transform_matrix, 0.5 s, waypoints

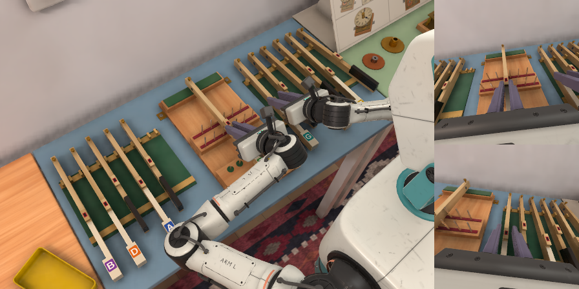R 543 -167 916, 80 -8 -60, -10 -99 0, 30. L 529 18 946, 80 -6 -60, -7 -100 0, 13. Base. Camera 72 448 1870, 41 -33 -85, -63 -78 0
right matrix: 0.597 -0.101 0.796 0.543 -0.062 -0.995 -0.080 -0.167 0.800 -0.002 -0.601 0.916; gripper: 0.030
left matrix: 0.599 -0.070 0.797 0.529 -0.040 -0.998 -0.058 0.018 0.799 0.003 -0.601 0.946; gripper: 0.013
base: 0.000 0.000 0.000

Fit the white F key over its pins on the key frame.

right matrix: 0.598 -0.101 0.795 0.543 -0.062 -0.995 -0.079 -0.167 0.799 -0.002 -0.601 0.913
left matrix: 0.599 -0.070 0.798 0.529 -0.040 -0.998 -0.058 0.018 0.800 0.002 -0.600 0.937; gripper: 0.000
